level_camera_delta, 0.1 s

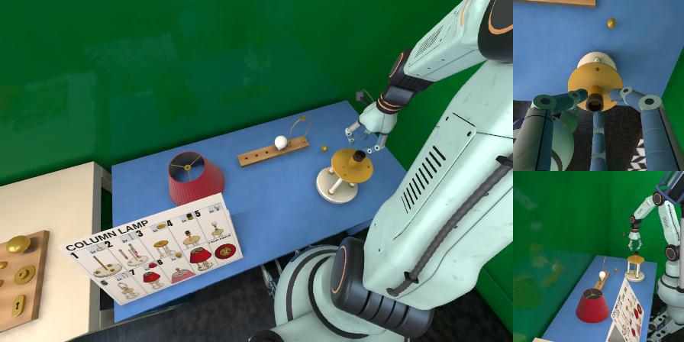R 339 523 401, 0 100 0, 99 0 -11, 37, tips 0 -27 146, 23 13 145, -23 13 146. Base. Head -18 61. Camera 793, 0 87 49, 100 0 0

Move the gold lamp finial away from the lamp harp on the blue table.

R497499529500461500503t500499501i501501501m499500501 B500500500 E501500
